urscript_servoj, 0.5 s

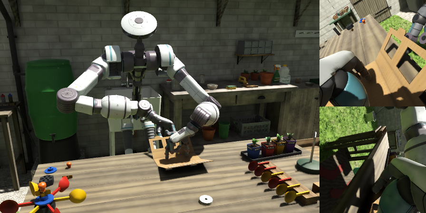R joints 87 39 -99 127 10 -46 8, 573 75 880, 71 5 -71, -4 100 2, 38, tips 20 18 153, 21 98 155, 8 54 93. L joints 65 31 -44 88 80 -80 -50, 704 82 849, -6 -1 -100, -4 100 -1, 64, tips 24 -2 154, 21 -117 155, 9 -54 93. Torso joints 488. Base. Camera 1944 -346 1502, -93 25 -28, 26 97 -1
servoj([1.5244, 0.6834, -1.7295, 2.2084, 0.1704, -0.8010, 0.1309]) # right
rq_move(174) # right
set_thumb([0.020, 0.018, 0.153]) # right
set_index([0.021, 0.098, 0.155]) # right
set_middle([0.008, 0.054, 0.093]) # right
servoj([1.1289, 0.5425, -0.7697, 1.5365, 1.4013, -1.3907, -0.8706]) # left
rq_move(118) # left
set_thumb([0.024, -0.002, 0.154]) # left
set_index([0.021, -0.117, 0.155]) # left
set_middle([0.009, -0.054, 0.093]) # left
set_torso([0.488])
set_base([0.000, 0.000, 0.0000])

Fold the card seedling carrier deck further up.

servoj([1.3836, 0.6793, -1.7496, 2.1690, -0.0013, -0.7801, 0.1638]) # right
set_thumb([0.021, 0.018, 0.153]) # right
set_middle([0.009, 0.054, 0.093]) # right
servoj([1.0572, 0.6095, -0.7613, 1.7214, 1.3778, -1.3664, -0.7777]) # left
rq_move(111) # left
set_thumb([0.022, 0.001, 0.153]) # left
set_index([0.021, -0.118, 0.155]) # left
set_base([0.000, 0.000, 0.0001])
